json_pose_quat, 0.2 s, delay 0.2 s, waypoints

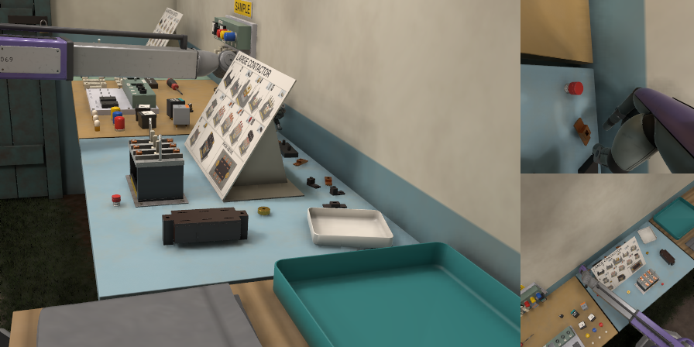R 853 452 45, 44 -44 -78, 66 75 -6, 9, tips 15 28 122, 15 67 123, 6 36 87, -9 32 78, -18 32 70. Base. Camera 928 -1185 479, -6 94 -34, 99 8 5
{"arm": {"position": [0.853, 0.452, 0.045], "rotation": [0.297, 0.323, 0.888, -0.140], "gripper": 0.009, "thumb": [0.015, 0.028, 0.122], "index": [0.015, 0.067, 0.123], "middle": [0.006, 0.036, 0.087], "ring": [-0.009, 0.032, 0.078], "little": [-0.018, 0.032, 0.070]}, "base": [0.000, 0.000, 0.000]}

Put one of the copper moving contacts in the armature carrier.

{"arm": {"position": [0.853, 0.451, 0.033], "rotation": [0.296, 0.323, 0.888, -0.139], "thumb": [0.015, 0.027, 0.122], "ring": [-0.008, 0.032, 0.077], "little": [-0.018, 0.032, 0.071]}, "base": [0.000, 0.001, 0.000]}
